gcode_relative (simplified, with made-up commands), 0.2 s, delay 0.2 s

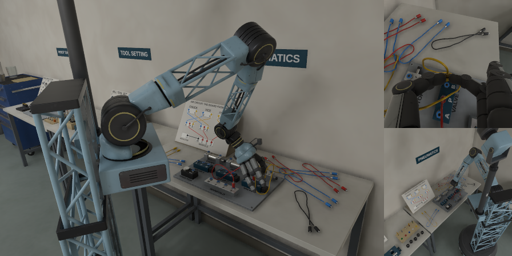R 646 142 94, 48 -48 -74, -71 -71 0, 5, tips 0 -17 158, 30 102 174, 0 11 161, -30 94 177. Camera 58 -880 795, 23 90 -37, 96 -27 -6

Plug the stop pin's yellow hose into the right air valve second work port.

G91 G1 X-4.2 Y2.8 Z-6.1 A0.0 B0.0 C0.0 S0.0
